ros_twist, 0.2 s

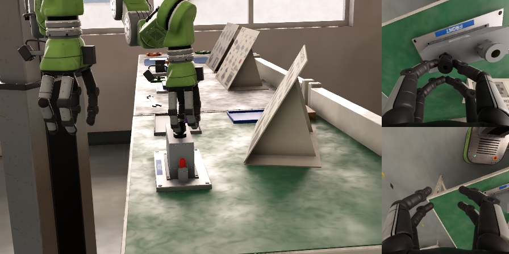R 317 -471 207, 0 1 -100, -11 99 1, 52, tips 18 -34 147, 18 34 146, -18 34 147, -18 -33 146. L 402 -145 128, 6 1 -100, -16 99 0, 23, tips 19 19 146, 18 -20 147, -18 -5 142, -18 6 142. Base. Camera 843 -1201 412, -37 90 -24, 93 37 -3

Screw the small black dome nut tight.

right_twist: {linear: {x: 0.000, y: 0.000, z: 0.000}, angular: {x: 0.00, y: 0.00, z: 0.00}}
right_gripper: {position: 0.052}
right_thumb: {thumb_x: 0.000, thumb_y: 0.000, thumb_z: 0.000}
right_index: {index_x: 0.000, index_y: 0.000, index_z: 0.000}
right_middle: {middle_x: 0.000, middle_y: 0.000, middle_z: 0.000}
right_ring: {ring_x: 0.000, ring_y: 0.000, ring_z: 0.000}
left_twist: {linear: {x: -0.003, y: -0.036, z: 0.000}, angular: {x: -0.01, y: -0.01, z: -2.06}}
left_gripper: {position: 0.008}
left_thumb: {thumb_x: 0.000, thumb_y: 0.000, thumb_z: 0.000}
left_index: {index_x: 0.000, index_y: 0.000, index_z: 0.000}
left_middle: {middle_x: 0.000, middle_y: 0.000, middle_z: 0.000}
left_ring: {ring_x: 0.000, ring_y: 0.000, ring_z: 0.000}
cmd_vel: {linear: {x: 0.000, y: 0.000}, angular: {z: 0.00}}
